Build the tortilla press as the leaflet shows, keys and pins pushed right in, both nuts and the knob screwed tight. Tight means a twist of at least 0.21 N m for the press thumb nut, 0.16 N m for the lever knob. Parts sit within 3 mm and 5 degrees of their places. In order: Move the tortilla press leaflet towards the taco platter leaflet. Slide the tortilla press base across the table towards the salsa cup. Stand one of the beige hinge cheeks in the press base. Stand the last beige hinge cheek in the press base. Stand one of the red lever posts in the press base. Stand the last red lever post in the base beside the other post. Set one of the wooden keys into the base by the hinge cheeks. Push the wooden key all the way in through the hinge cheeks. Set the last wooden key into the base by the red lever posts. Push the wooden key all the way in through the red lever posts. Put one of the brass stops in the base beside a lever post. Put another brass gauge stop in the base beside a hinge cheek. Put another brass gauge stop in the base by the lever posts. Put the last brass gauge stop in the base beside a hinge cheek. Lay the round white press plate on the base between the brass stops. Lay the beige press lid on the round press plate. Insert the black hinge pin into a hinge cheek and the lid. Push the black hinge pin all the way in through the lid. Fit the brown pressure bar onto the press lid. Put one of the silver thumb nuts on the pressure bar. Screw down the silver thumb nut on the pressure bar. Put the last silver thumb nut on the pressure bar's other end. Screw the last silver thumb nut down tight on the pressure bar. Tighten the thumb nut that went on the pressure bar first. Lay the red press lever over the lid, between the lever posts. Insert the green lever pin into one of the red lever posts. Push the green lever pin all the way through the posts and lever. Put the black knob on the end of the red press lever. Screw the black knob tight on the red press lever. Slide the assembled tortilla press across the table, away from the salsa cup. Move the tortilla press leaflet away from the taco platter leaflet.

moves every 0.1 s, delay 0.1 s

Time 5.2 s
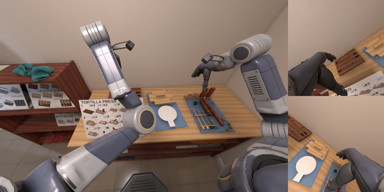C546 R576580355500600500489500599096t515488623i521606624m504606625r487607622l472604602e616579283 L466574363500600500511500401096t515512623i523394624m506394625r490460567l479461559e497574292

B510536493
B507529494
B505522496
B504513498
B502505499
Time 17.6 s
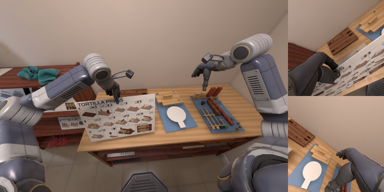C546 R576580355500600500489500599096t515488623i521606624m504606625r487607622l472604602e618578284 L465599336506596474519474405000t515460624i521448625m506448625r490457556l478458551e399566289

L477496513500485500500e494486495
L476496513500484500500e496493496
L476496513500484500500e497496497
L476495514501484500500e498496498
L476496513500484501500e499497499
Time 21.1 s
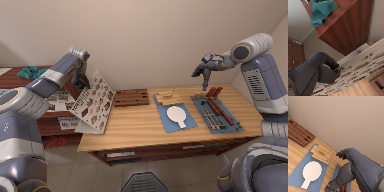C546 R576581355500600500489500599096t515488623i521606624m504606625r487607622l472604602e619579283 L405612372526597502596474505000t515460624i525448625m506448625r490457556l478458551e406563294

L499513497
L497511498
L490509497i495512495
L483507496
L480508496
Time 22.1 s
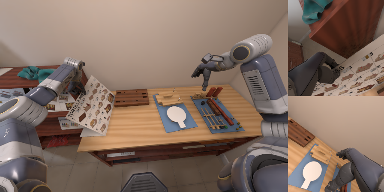C546 R576581355500600500489500599096t515488623i521606624m504606625r487607622l472604602e619579283 L392622371527596502596473505000t517460624i528449626m507448625r490457556l478458551e402569291

L495502498i493509496
Lm500513492
Li494511495
Lt504470485i495514494m501513493
L499500498500500500500i496515493m502512493
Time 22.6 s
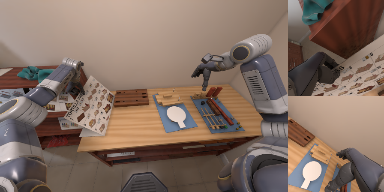C546 R575581355500600500489500599096t515488623i521606624m504606625r487607622l472604602e618579283 L391622371526596502596474504000t514460623i523448626m502448625r490457556l478458551e402569291

Li497516493m503512494
hold
Li495514494m502513493
Li493512495m499515491
Lm497517490
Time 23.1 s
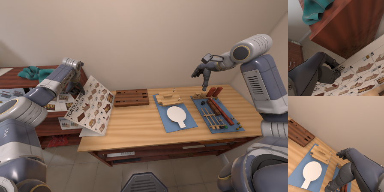C546 R576580355500600500489500599096t515488623i521606624m504606625r487607622l472604602e618579284 L391622371526596502596473504000t517460624i526448626m508448626r490457556l478458551e402569291

L500500499i494514493m497517489
Li495515493m499515490
hold
hold
Li493513494m498516490
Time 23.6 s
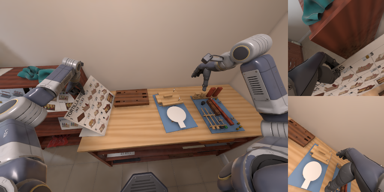C546 R576580355500600500489500599096t515488623i521606624m504606625r487607622l472604602e619579284 L391622371526596502596473504000t517460624i528448626m507448625r490457556l478458551e402569291

L500499499
Lt502477490i495510496m498513493
Lt501492498i500504499m500505498
Lt501501500i503500500m501500500
L500500498t501502500i502498500m501498500
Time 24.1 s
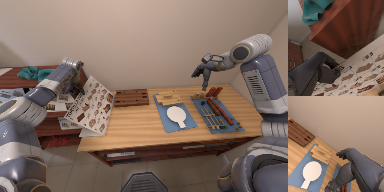C546 R576581355500600500489500599096t515488623i521606624m504606625r487607622l472604602e619579283 L391622370526596502596474504000t516461624i526446626m507447626r490457556l478458551e402569291

Lt500503499i502496499m501497499
Lt500504500i502495500m500496499
Lt499513500i501487500m500488500r500502504l501502503
Lt499515501i499485500m499485501l501503505
Lt499511500i496489499m499488500r500502507l500501503
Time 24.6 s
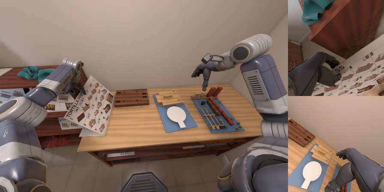C546 R576581355500600500489500599096t515488623i521606624m504606625r487607622l472604602e619579283 L391622370526596502596474504023t516473624i528434626m507435625r490458559l478460553e402569291

Lr500501504l500501505
Li497499500r500500504
Lr500500502l501501504
Lr500500502
Lr500500502
hold
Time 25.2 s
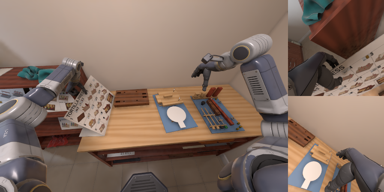C546 R576581355500600500489500599096t515488623i521606624m504606625r487607622l472604602e619579283 L391622371526596502596474504033t515478624i524429625m506429625r490459565l479461559e402569291

hold
R491505505501499500500 L497491498r500501501
R482512513502499500500 L494483498
R474518521502499500500 L493477498
R469522526503498500500 L495476498
R466524527504498501500 L503479500501504502500
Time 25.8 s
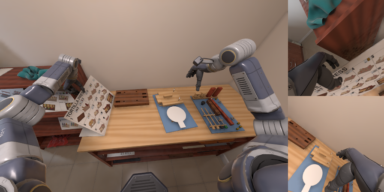C546 R569585361500600501488498599096t515488623i521606624m504606625r487607622l472604602e615581288 L389616370526596502596474504034t515478624i524429625m506429625r490460567l479461559e401566291

R466524527504498501500e482509518 L515484502502508503500
R466524527504498501500 L532489506503514505500
R467524527504498501500 L545494508504519507500e503500502
R467524528504498501500 L552498509505521507500e505501504
R467524528504497500500 L553497509506522507500e506501505
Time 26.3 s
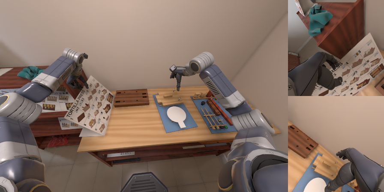C546 R548601378498600508483492598096t515488623i521606624m504606625r487607622l472604602e602587299 L403609374518598502596483480034t515478624i524429625m506429625r490460567l479461559e402564291

R466525527504497500500e486506510 L552498510506522507500e509501508
R466526527504498501500e474507516 L549500510505522507500e512502509
R467526527504498501500e470510515 L543507511505522507500e511504508
R467529526504498501500e470509514 L537515513505522507500
R469529526504498500500 L528522514506522507500
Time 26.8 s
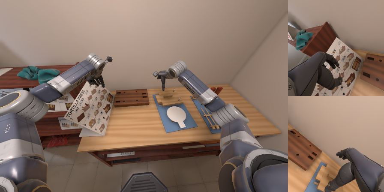C546 R529615393496599514479486597096t515488623i521606624m504606625r487607622l472604602e588591307 L429611381505600507581500441034t515478624i524429625m506429625r490460567l479461559e406565295

R469529526504498500500 L520528515506523507500
R469530525504498501500 L512535516506523507500
R469530525505498501500 L507541518506522507500e502521498
R470530525505498501500 L504542518506521507500e504521499
R473528523504498501500 L503539517506520506500e504520498
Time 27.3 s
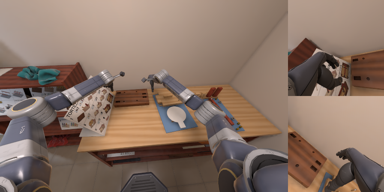C546 R511632408495598520475480595096t515488623i521606624m504606625r487607622l472604602e570593313 L437629392496599516547516414034t515478624i524429625m506429625r490460567l479461559e408575294

R479521518503499501500 L502531512504515505500e505516499
R486513512 L500521507503510503500e505511501
R494505505502500501500 L500510503502505502500
R499500500
L501499498501500500500
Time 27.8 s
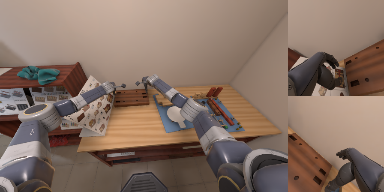C546 R503641415494597523473476593096t515488623i521606624m504606625r487607622l472604602e560592314 L438642397493597522527523407034t515478624i524429625m506429625r490460567l479461559e409580294

hold
hold
hold
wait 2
R501499497
hold
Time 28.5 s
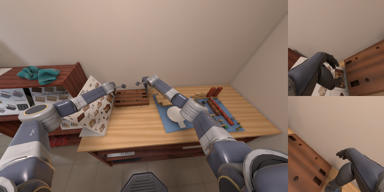C546 R502640415493597523473476593096t515488623i521606624m504606625r487607622l472604602e560592314 L438642397493597523527524407034t515478624i524429625m506429625r490460567l479461559e409580294

hold
R500498498
hold
Lt504498501i500495500m500499501
Lt527486498i501477500m500486503r500501506l500500501
Lt547465486i502455492m500461502r499493531l500500514
Lt547447469i503439475m499441492r495452552l492478540
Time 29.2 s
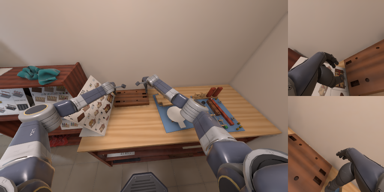C546 R502640415493597523473476593096t515488623i521606624m504606625r487607622l472604602e560592314 L438641397493597523527524407041t543464622i525405625m506412629r489462577l479462563e409580294

Lt521439457i501455476m498440479r494408533l483436537
Lt494450462i500479485m498463480r494409501l478420509
Lt486472479i500492493m499484487l487440486
Lt493491493i499500500m500497497l497480489
Lt497507506i493521516m499521513r500505504l501496497
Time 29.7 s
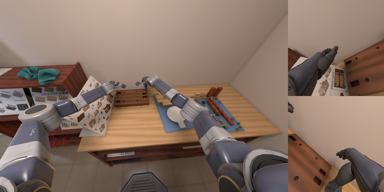C546 R502640415493597523473476593096t515488623i521606624m504606625r487607622l472604602e560592314 L438641397493597523527524407027t560399575i526359600m504353608r483361603l459381589e409580294

Lt493521513i490555528m499567516r502545517l503520512
Lt482535512i493576519m501595483r505587498l511560509
Lt471543501i498565505m503576456r507585460l517576480
Lt473536493m503535456r506549447l514555458
Lt481524493i500513497l509520466
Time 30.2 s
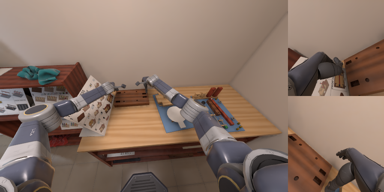C546 R502640415493597523473476593096t515488623i521606624m504606625r487607622l472604602e560592314 L438641397493597523527524407000t532444585i517449625m506455583r490459578l475460576e409580294

Lt490509497i500503499m500502493l503502487
Lt494502497m500500495r500500497l501500495
Rt505503501i500503499 Lt498501498l500499496
Rt534524502i501513494m500508499r500503499
Rt557554489i503522488m500522495r499512496l498504497
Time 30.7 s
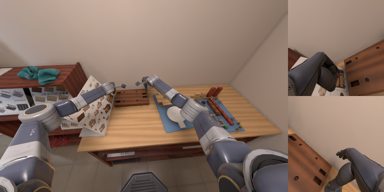C546 R502640415493597523473476593096t526494625i521610623m504608625r487607621l472604602e560592314 L438641397493597523527524407000t522455581i517452625m506456574r490460566l478461560e409580294

Rt552580469i505531477m500535486r497525488l494507495
Rt515588454i504525479m500531484r496527484l491513489
Rt485565462m501520487r497519487l491515486
Ri501506493m501510491r498510492l494511489
Rt489509496i499500500m500503496r499504496
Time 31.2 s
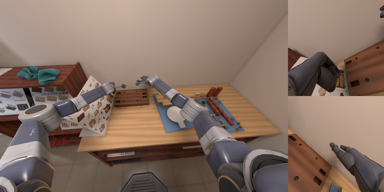C546 R502640415493597523473476593030t563599577i526639602m505649607r483639604l462617592e560592314 L438641397493597523527524407000t521456581i517452625m506456574r490460566l478461560e409580294

Rt496495505i494479516m499479513r500493506l498502498
Rt493480511i491447526m499432517r502455518l501481511
Rt484467511i493423519m501403485r505413500l509440508
Rt472458501i498434505m502422458r506415461l515424480
Rt472463494m502464458r505449450l513446458
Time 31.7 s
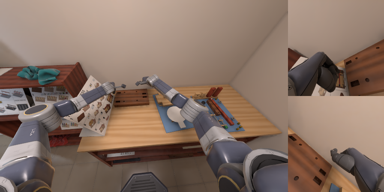C546 R502640415493597523473476593000t542570588i516563628m505551599r488553604l469558598e560592314 L438641397493597523527524407000t521456581i517452625m506456574r490460566l478461560e409580294

Rt479476493l508481464
Rt491490496m501498493l503498485
Rt496497497i500497499m500500494r500500494l501500495
R501501498t498497499i500497499m500500496r500501495l501500497 L501501499
R501507498e497505501 L501507499e503509502
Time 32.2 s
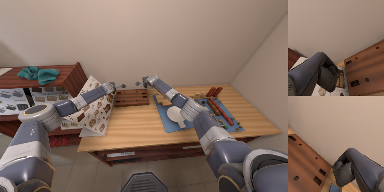C546 R502641415493597523473476593000t522546580i517548624m506544575r490540568l478538561e560592314 L438642397493597523527524407000t521456581i517452625m506456574r490460566l478461560e409580294

R500515498e497513501 L501515499e502517501
R500521498l500500499e496519501 L500522499e502522501
R500524499e495521500 L500524499e503523501
R501523498e496521500 L500522499e503522501
R501519498e497519501 L500519498e502520501
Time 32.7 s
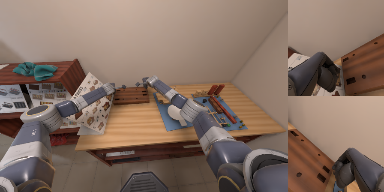C546 R502643415493597523473476593000t521544581i518547624m506544575r490540566l478538560e559593314 L438644397493597523527524407000t521456581i517452625m506456574r490460566l478461560e410581294

R501517498e497518501 L500518498e502520501
R501518498e497518501 L500518498e502520501
R500518498e497518501 L500517499e502519502
R500516498e497518501 L501516499e502519502
R500512498e498516501 L501512499e501516502
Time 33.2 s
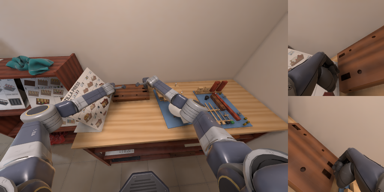C546 R502642415493597523473476593000t521544581i518547624m506544575r490540566l478538559e560591315 L438643397493597523527524407000t521456581i517452625m506456574r490460566l478461560e409580294

Re498509501 Le501509502
L500500499
R501498498
L501500498
hold
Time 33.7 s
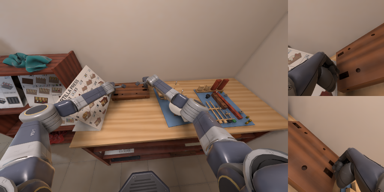C546 R502641415493597523473476593000t521544581i518547624m506544575r490540566l478538559e560592315 L438642397493597523527524407000t521456581i517452625m506456574r490460566l478461560e409581294

R500501499 L501501499
R501507498 L501508498
R501513497 L502515498500501499500
R501517497 L502517498
R501516498 L501515498
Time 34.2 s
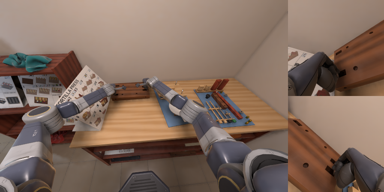C546 R503646415493597523473476593000t521544581i518547624m506544575r490540566l478538559e559594314 L438647397494597523526524407000t521456581i517452625m506456574r490460566l478461560e410584294

R502514498 L501512498
R501510498 L501509497
R501507497 L501504494
R501504495 L501500492
R501502493 L501499491e497498499
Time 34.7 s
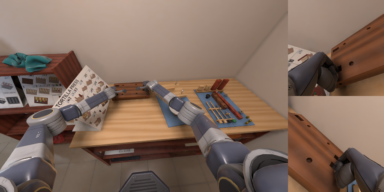C546 R503651414493597523473476593000t521544581i518547624m506544575r490540566l478538559e558596313 L439651395494597523526524407000t521456581i517451625m506456574r490460566l478461560e410586292

R501500491 L502500491
R502499491i500498500 Li500502499
R502499492i500498500 Li501506498
R502500494i500498499 Li501508498
Ri501495499 L500499497i502511497
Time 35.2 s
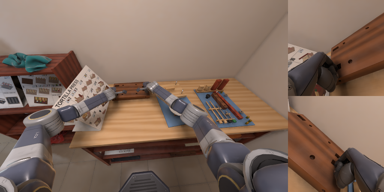C546 R503652411493597524473475593000t521544581i516553626m506544575r490540566l478538559e561598311 L439651394494597523526524407000t521456581i516446626m506456574r490460566l478461560e409586291

Ri501496499 Li501509497
Ri501495499 Li501508498
R501499496
R501499495i501493498 L500499495i502511496
R501500494i501492498 L501500494i502510497
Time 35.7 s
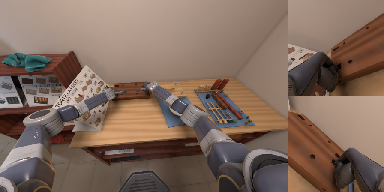C546 R504652411493597523473476593000t521544581i517554626m506544575r490540566l478538559e562598311 L439651393494597523526524407000t521456581i516447626m506456574r490460566l478461560e409586291

R502500493i501491497 L501500493i502511496
R502500493i501490497 L501500492i502511496
R502500493 L502500492
R502500493i502488496 L502500492i502514495
Ri502487496 Li501514495
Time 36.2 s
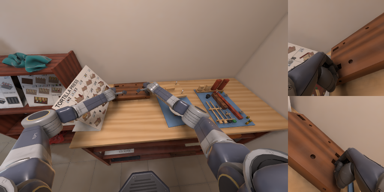C546 R504652409493597524473475593000t521544581i516554626m506544575r490540566l478538559e563599310 L440651392494597523527524407000t521456581i518448626m506456574r490460566l478461560e408586290

R501500495i502486495 Li501513495
Li501513495
Ri503485495
hold
Ri502486495
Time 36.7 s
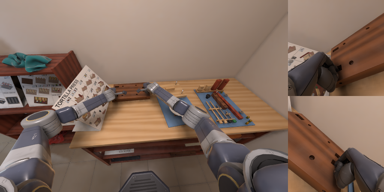C546 R504652409493597524473475593000t521544581i519550625m506544575r490540566l478538559e563599310 L439651391494597523527524407000t521456580i517454624m506456574r490460566l478461560e408586290

R501499493i501485494 L502499494
R501499489 L502499490
R503500486 L503499486
R503500483e510504496 L504499483i501508497
R504499480 L505499480
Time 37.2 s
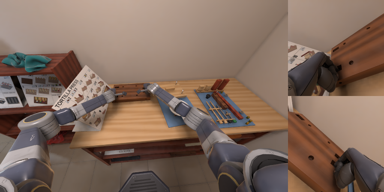C546 R505652405493597524473475593000t521544581i517547624m506544575r490540566l478538559e567601308 L440651387494597523527524407000t521456581i517452625m506456574r490460566l478461560e406587287

R505499477 L505499478e494501495
R505500476 L505500476
R505499475 L505499475
R505499474i502489495 L506499474
R505500473 L506499472
